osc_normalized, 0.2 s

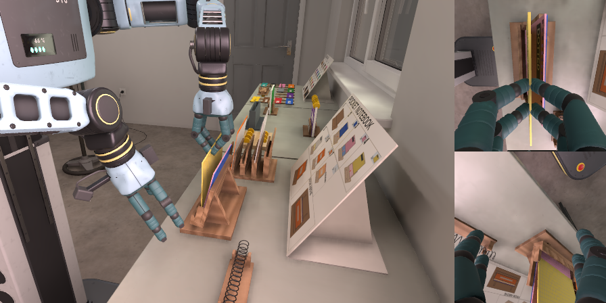R 366 -106 111, 25 28 -93, -75 66 0, 112, tips 19 -66 131, 19 66 131, -19 66 131, -19 -66 131. L 434 70 182, -1 5 -100, 100 -2 -1, 0, tips 19 5 130, 19 -6 129, -19 -5 130, -19 6 130. Base. Camera 603 -532 434, -20 90 -39, 97 23 1

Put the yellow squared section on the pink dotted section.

[0.000, 0.002, 0.000, 0.000, 0.000, 0.000, -1.00, 0.000, 0.000, 0.000, 0.000, 0.000, 0.000, 0.000, 0.000, 0.000, 0.000, 0.000, 0.000, -0.012, 0.035, -0.051, -0.059, -0.012, 0.014, 0.99, 0.000, 0.000, 0.000, 0.000, 0.000, 0.000, 0.000, 0.000, 0.000, 0.000, 0.000, 0.000, 0.000, 0.000, 0.000]
